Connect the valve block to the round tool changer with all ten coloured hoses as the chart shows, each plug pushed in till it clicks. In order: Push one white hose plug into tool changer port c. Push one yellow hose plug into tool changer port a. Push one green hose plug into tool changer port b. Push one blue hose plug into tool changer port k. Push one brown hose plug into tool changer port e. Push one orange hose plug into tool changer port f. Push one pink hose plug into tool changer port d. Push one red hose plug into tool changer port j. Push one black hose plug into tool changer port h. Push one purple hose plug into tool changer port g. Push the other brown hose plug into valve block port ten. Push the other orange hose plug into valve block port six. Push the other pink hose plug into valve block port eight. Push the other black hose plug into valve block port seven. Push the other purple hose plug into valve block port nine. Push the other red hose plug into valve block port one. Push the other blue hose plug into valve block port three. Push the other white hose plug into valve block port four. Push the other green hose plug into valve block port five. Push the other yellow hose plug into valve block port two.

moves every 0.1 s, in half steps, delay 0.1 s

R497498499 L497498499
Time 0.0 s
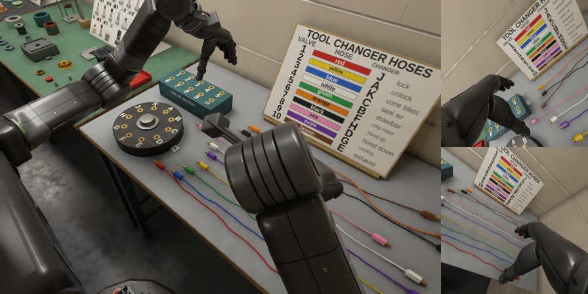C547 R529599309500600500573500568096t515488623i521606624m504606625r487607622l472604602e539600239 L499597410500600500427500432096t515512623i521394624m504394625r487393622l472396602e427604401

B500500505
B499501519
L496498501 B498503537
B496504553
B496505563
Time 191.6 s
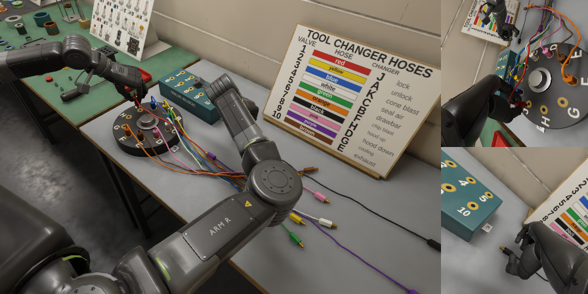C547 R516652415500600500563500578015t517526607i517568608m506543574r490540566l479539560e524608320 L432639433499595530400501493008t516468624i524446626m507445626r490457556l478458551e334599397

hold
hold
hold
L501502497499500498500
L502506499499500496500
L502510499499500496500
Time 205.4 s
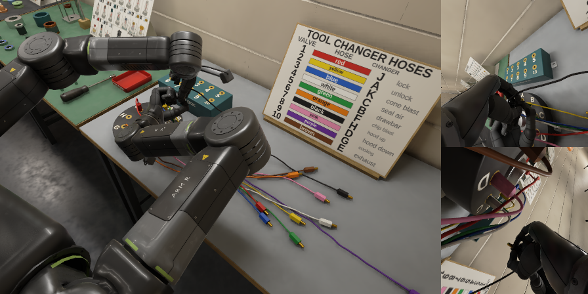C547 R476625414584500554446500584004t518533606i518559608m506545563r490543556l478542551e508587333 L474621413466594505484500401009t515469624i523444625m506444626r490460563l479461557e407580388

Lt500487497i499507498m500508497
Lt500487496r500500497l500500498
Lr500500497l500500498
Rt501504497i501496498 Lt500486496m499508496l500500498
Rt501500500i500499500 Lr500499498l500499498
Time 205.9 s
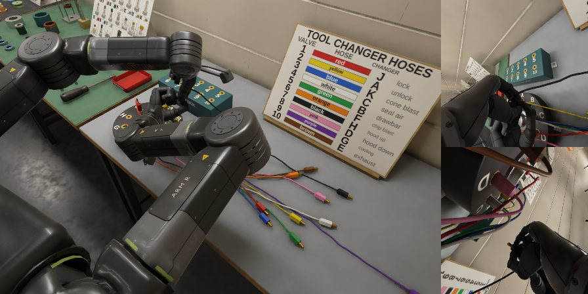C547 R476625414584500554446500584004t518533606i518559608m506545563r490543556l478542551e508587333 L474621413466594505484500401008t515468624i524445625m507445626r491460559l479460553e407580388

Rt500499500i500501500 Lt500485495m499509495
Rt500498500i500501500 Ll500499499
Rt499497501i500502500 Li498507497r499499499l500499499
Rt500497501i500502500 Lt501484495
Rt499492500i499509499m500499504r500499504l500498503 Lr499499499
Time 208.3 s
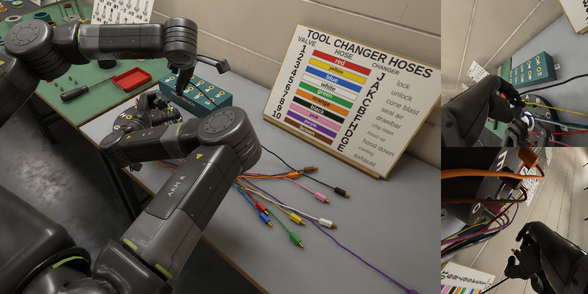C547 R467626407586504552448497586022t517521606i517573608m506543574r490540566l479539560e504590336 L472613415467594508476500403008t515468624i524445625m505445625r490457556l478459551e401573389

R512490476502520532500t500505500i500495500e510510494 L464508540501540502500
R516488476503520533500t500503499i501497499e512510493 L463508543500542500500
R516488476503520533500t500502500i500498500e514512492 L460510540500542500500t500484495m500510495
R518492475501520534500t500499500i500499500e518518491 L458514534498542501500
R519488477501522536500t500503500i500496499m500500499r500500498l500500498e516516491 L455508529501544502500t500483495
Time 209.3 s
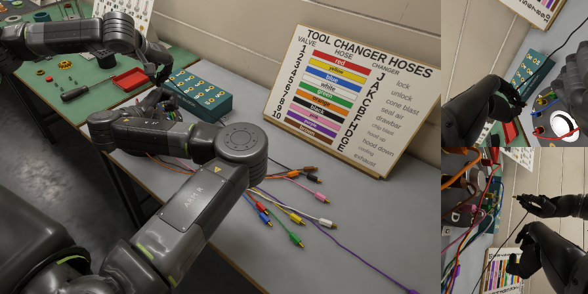C547 R475624395581553524488475596014t517526606i517567607m506543574r490540566l479539559e512597331 L451619431478593528419498442008t515468624i524446625m506445625r490457556l478459551e361581400

R521490477501520534500 L434508485498542501500
R522494480501522534500 L430510481499542503500
R524498484503522533500e517512484 L429508479499542503500
R525502488503520533500e520500481 L429510479498542501500t502482494i498508497m500510496
R527504491503520533500e525490477 L434520479498538501500
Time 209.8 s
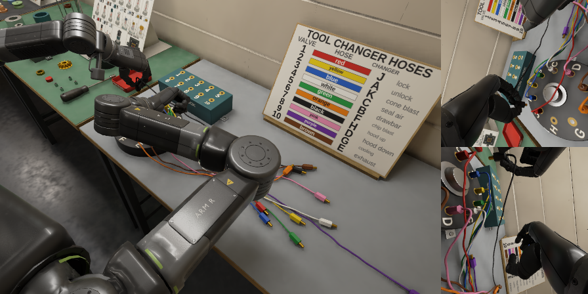C547 R479624390566574512513474596015t517526607i517568608m506543574r490540566l479539559e517600328 L435622428488593534404497474008t515468624i524446625m506445625r490457556l478459551e338586397

R528508495501520536500e523490478 L445538481498530501500
R529510497501520536500e522490478 L464556486499520503500
R530514499501520534500e526490474 L481568490500510500500
R530514499503520533500e523498476 L495562493500504500500
R530512499503520533500e523510476 L498546494
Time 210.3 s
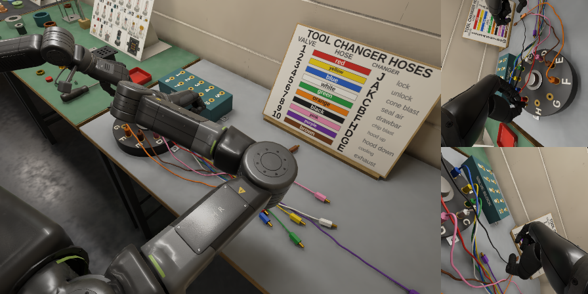C547 R485627390543590503536480591015t517526607i517568608m506543574r490540566l479539559e523598322 L425634425495594535400497493008t515468624i524446625m506445626r490457556l478459551e327593393

R527518498503520535500e521526477 L500528496
R530524499501520536500
R529540497501520536500
R529562497501520534500
R523578497503518529500
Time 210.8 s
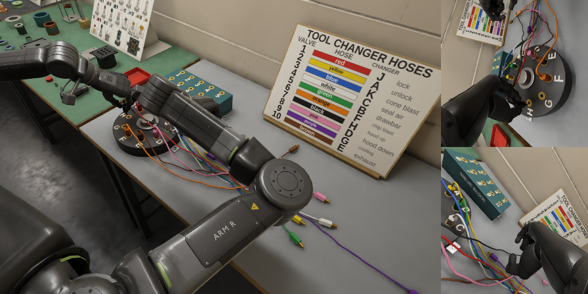C547 R491635389514599500555492583015t517526607i517568608m506543574r490540566l479539559e528607315 L425639424494594535400497493008t515468624i524446625m506445626r490457556l478459551e327595393

R517582500503514523500
R510570498501508514500
R506548498e504522488
R501526497
hold
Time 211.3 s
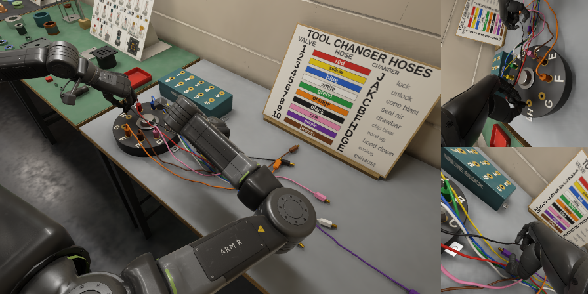C547 R494651390500600500563500578015t517526607i517568608m506543574r490540566l479539559e529616310 L425639424494594535400496493008t515468624i524446625m506445626r490457556l478459551e327595393

hold
hold
R501498497
hold
R503498497 L503498497
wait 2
R501498497
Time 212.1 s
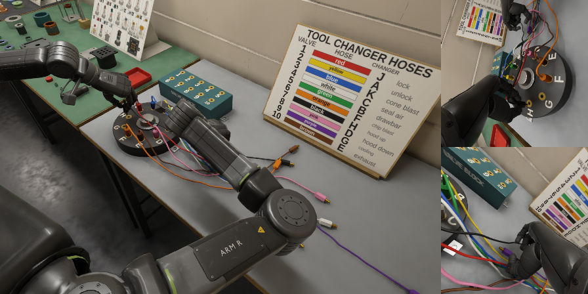C547 R494652390500600500562500578015t517526607i517568608m506543574r490540566l479539559e529616310 L425639424494594535400496493008t515468624i524446625m506445626r490457556l478459551e327595394

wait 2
L499500498499500498500
L499502498498500494500
L497504499496500489500
L497506499493500488500
L498506501496500489500
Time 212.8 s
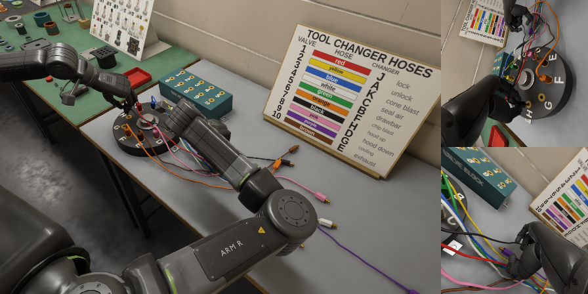C547 R494652390500600500562500578015t517526607i517568608m506543574r490540566l479539559e530616310 L425640424500595532400502493008t515468624i524446625m506445626r490457556l478459551e325597392

L500506500
L500506500499500498500
L503508501
L502510499
L501510497
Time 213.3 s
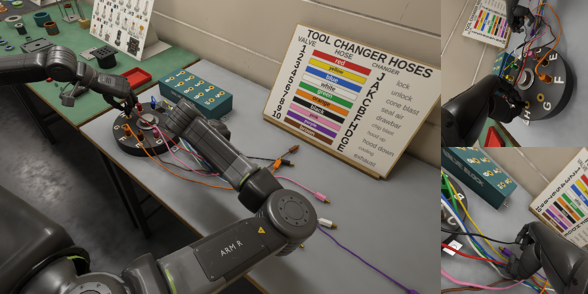C547 R494652389500600500563500578015t517526607i517568608m506543574r490540566l479539559e530616310 L425643425502595531400505493008t515468624i524446625m506445626r490457556l478459551e324598392

L499506496
hold
hold
R499508498 L499506498
R499518498 L499512498
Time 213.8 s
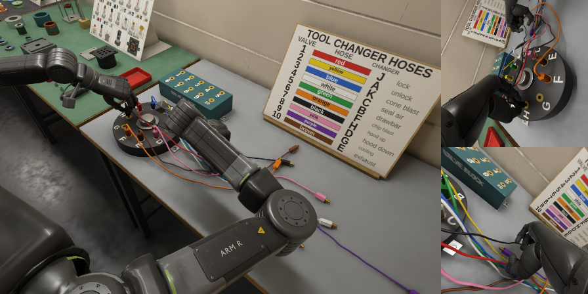C547 R494653390500600500563500578015t517526607i517568608m506543574r490540566l479539559e529617310 L425643425503595531400505493008t515468624i524446625m506445626r490457556l478459551e324598392

R499532498 L497520499
R499538498 L497522499
R499536498 L497524497
R499530498 L497524499
R500522500 L497520499
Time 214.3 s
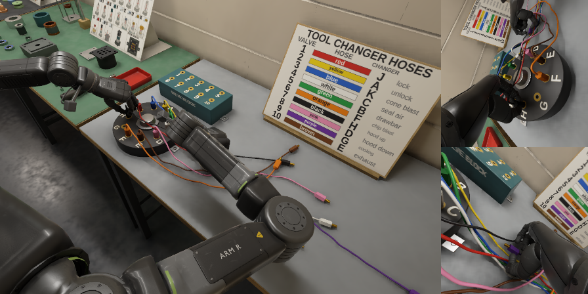C547 R494662389500600500562500578015t517526607i517568608m506543574r490540566l479539559e529621309 L425646425503595531400506493007t514468624i523446625m506445626r490457556l478459551e324599392

R500518500 L497516499
R500510500 L497512499
L497508499
L498504501
Rt501500500 L498500501
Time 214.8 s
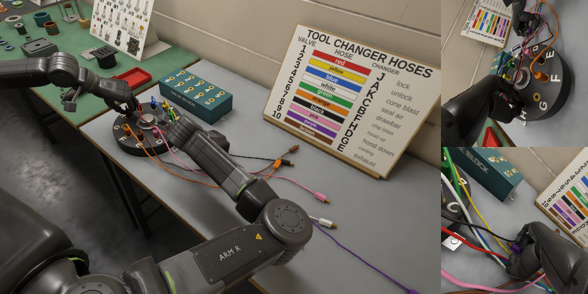C547 R494663389500600500563500578015t517526607i517568607m506543574r490540566l479539559e529622309 L425646425503595531400505493007t514468624i523446625m506445626r490457556l478459551e324599392

hold
L497500499
Rt501499500
Ri499501501
hold
Rt500505500i500496501 L497498499
L497494499
Ri500496501 L497492499
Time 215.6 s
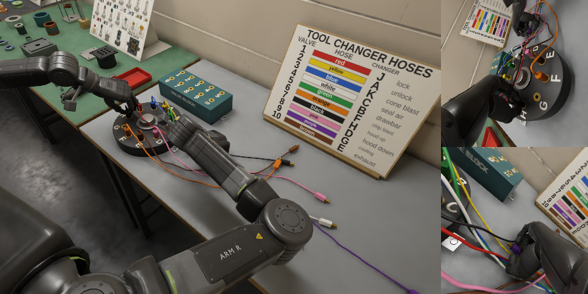C547 R494663390500600501563500578011t517528606i517566607m506543574r490540566l479539559e529622309 L425645425502595531400505493008t515468624i524446625m506445626r490457556l478459551e324599392

Ri500501500
Rt501502500
Rt501502500
R499504496t501502501
Rt501503501i500501501 L500492500
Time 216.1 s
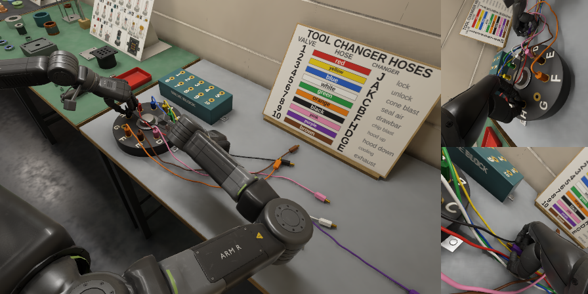C547 R494663390500600501563499578008t517532606i517566607m506543574r490540566l479539559e529622309 L425645425502595530400505493008t515468624i524446625m506444626r490457556l478459551e324599392

hold
hold
Rt500502500
hold
hold
Rt501497500
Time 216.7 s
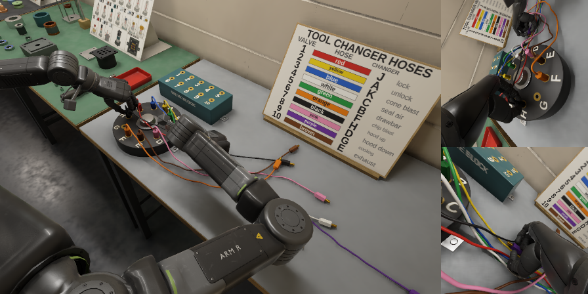C547 R494663390500600501563499578006t517534606i517567607m506543574r490540566l479539559e529622309 L425645425502595530400504493008t515468624i524446625m506444626r490457556l478459551e324599392

Rt500500499i500498500m500500499r500500499l500500499
Rt501503498i501494499m500500497r500500497l501500497
Rt501508496i501492497
Rt500502501i500496501m500500501r500500501l500500501
Rt500497501i500501501
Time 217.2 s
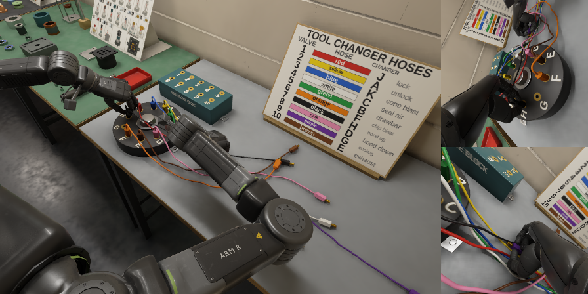C547 R494663390500600501563499578003t518535604i518563606m507543572r490540564l479539557e529622309 L425645425502595530400505493008t515468624i524445625m506444626r490457556l478459551e324599392

Rt500500501i500498500m500501500r500500501l500500501
Rm500500498r500500498l500501498 L499494498
Rm500500497r500500497
Rm500500497l500501498
Rr500501498
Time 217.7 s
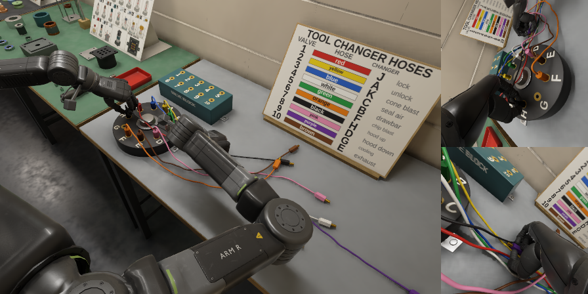C547 R494663390500600501563500578004t517534605i518563606m507544570r490540563l478540556e529622309 L425645425502595530400505493008t516468624i524445625m506444626r490457556l478459551e324599392

R499498496 L499496498t501484495i498507497m499509495r500500501l500500501
R499488496m500500499l501500499 L499498498t500492498i499499499m500501497r500502503
R499476496t500502499 L499500498t500502500i501489501m500491499r500503508l501502505
R499462498i500498500 Lt499506500i501489500m500489499r500502505l501502507
R497450499499498496500i500497500e502468510 Lt499508500i500489500m500490500
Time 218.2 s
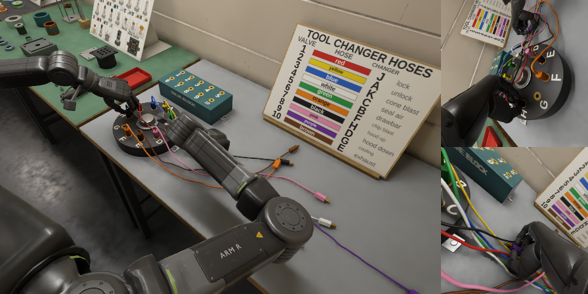C547 R494659389500600500563500578003t517535605i518563607m507544569r490541561l479540555e529621309 L425645425503595531400505493017t516469624i524437626m506437625r490460562l479461555e324599392

R496440501497494488500t501503499m500500499r500500499l500500499 Lt499505500i500495499m500492500r500500502l500500504
R493444503497488477500t501504499i501496499m500500498r500500498 Li500499500l500500502
R487460505496484469500t501505498i501495498l500500498 Lm500497500r500500502
R485470506495482465500t500506497i501494497m500501498r499501498 L500494496r500500502
R485476506494482464500t500507497i501493497m500501498l500501498 L500482496r500500502
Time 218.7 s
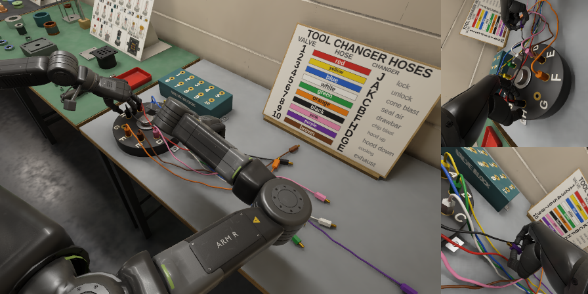C547 R492648391519598498553491584003t518535606i518562607m507544567r490541559l479540554e526612316 L425645425502595531400505493028t515474624i524433625m506430625r490460565l478461559e324599392

R486478503493482462500r500501498 L501464497m500501500
R486478503495482461500t501508496i502492496m500500498r500501498 L501444497
R486478503495482461500t501509496m500500498l500501499 L509432494500496500500m500502500e510470504
R487478505494482464500 L520428492500488500500m500502500
R487478505494480464500e478466526 L539436489501478502500
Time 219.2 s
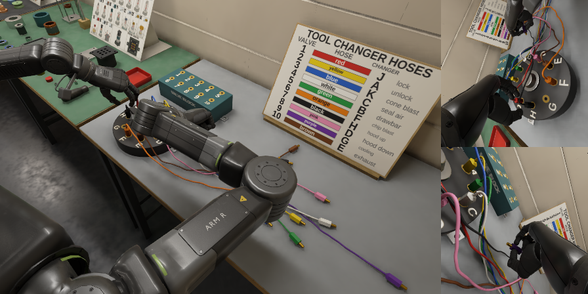C547 R490642393552585499533481592003t518536606i519562607m507545564r490543557l478542552e521606323 L427631424501595531401505488027t515474624i524433625m506432625r490460566l479461559e326594393

R487480505494480464500e477466524 L554446485501468502500
R486480503495480461500 L565456480501462502500
R486480503495482461500 L567460480501460502500
R486478503496482463500 L570462481501460504500
R488480503494482464500 L568460481501460504500
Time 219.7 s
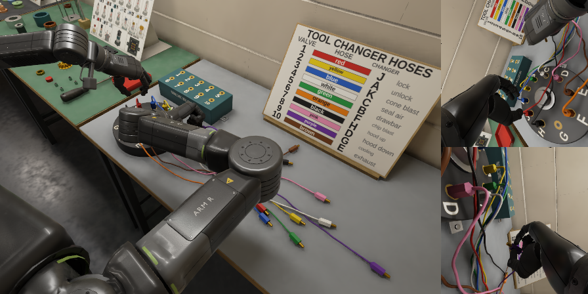C547 R487638394574567505513478597003t518536606i519562607m507545564r490543557l478542552e516598328 L440622421490595529408503461027t515474624i524433625m506432625r490460566l479461559e344585399

R488480503494480464500 L568462481501460502500
R488482503493480462500 L568460481501460502500e608454500
R488480503496482463500 L567462480501460502500
R490480502496482463500 L567460480501460504500
R490482502494482464500e484466509 L566464482501460504500
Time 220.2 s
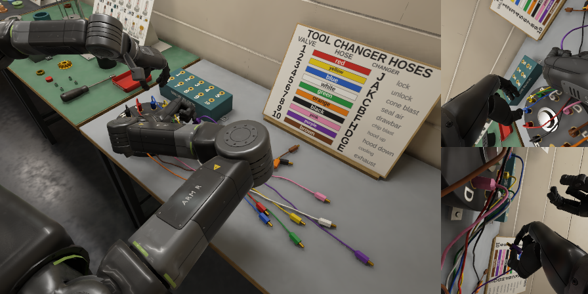C547 R485632396590541516491482598003t518536606i519562607m507545564r490543557l478542552e511592332 L456613417479595524427501432027t515474624i524433625m506432625r490460566l479461559e370575399

R490482502493482462500 L566462482501460502500
R488480503493480462500 L566462482501460502500
R490480502494480464500 L566460482501460502500
R492480501495482465500 L569466473501464504500
R492484501496484467500 L571476457503466501500e607480438
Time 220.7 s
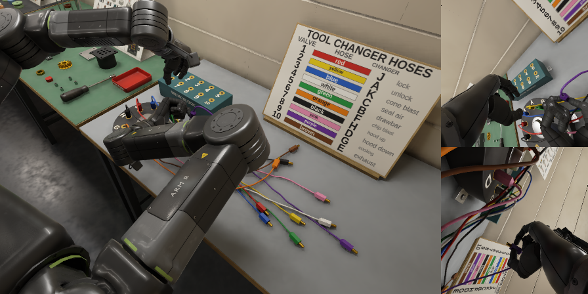C547 R483627398595512529471494596003t518536606i519562607m507545564r490543557l478542552e507584333 L473604412470594515454500411027t515474624i524433625m506432625r490460566l479461559e397568389

R494486500497488475500 L565492442503476501500
R496490500498492484500 L551504432
R496492500498496490500 L534512439500496500500
L521512455
L510506477
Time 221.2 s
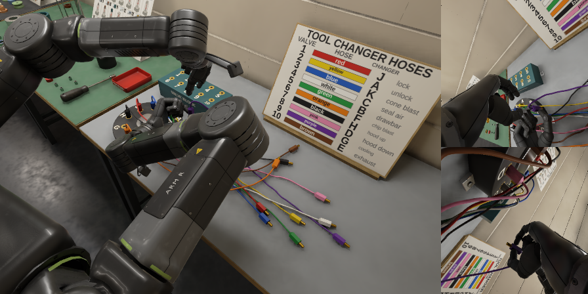C547 R482625398594500535465500594003t518536606i519562607m507545564r490543557l478542552e506581333 L484605398468594512464500407027t515474624i524433625m506432625r490460566l479461559e413568379

L502502488
hold
hold
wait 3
R496498500
L496498500
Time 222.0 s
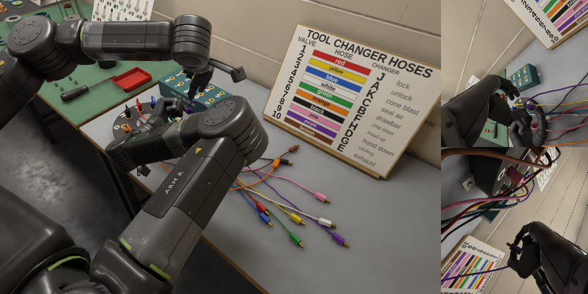C547 R482625398594500535465500594003t518536606i519562607m507545564r490543557l478542552e506581333 L485606397468594512464500407027t515474624i524433625m506432625r490460566l479461559e413568379

hold
hold
hold
L497506499
L493516499
L489532500
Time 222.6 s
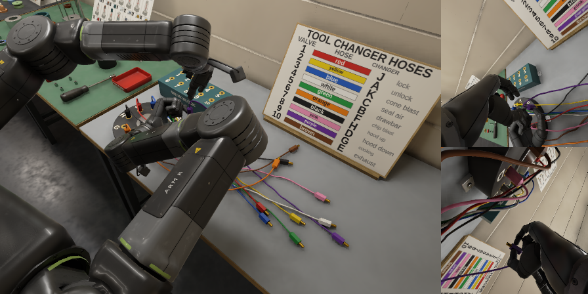C547 R482625398594500535465500594003t518536606i519562607m507545564r490543557l478542552e506582333 L485607397468594512464500407027t515474624i524433625m506432625r490460566l479461559e412569380

L486542501
L487544501
L487534501
L487528501e489508511
L487526501
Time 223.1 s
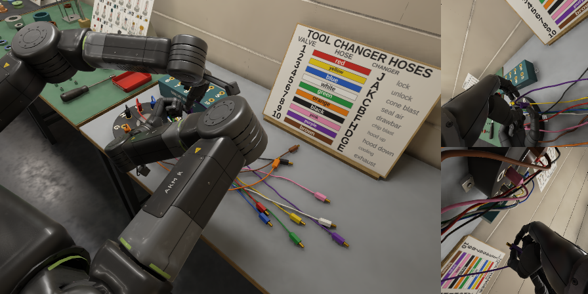C547 R482625398594500535465500594003t518536606i519562607m507545564r490543557l478542552e506581333 L482617398468594512464500407027t515474624i524433625m506432625r490460566l479461559e410573383

L490522502
Rt502509495m500501499r500501499l500500499 L492518501
L494510500
hold
hold
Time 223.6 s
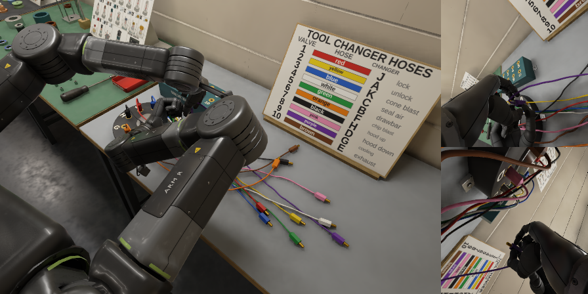C547 R482625398594500535465500594003t519536606i519562607m507546563r490543556l478542551e506581333 L480621398468594512464500407027t515474624i524433625m506432625r490460566l479461559e409575385

Lt500498500i500503500m500502500
Lt500496500i500505500m500504500
Lt500496500i500505500m500504500
Lt500496500i500506500m500504500
Lt500496500i500506500m500504500
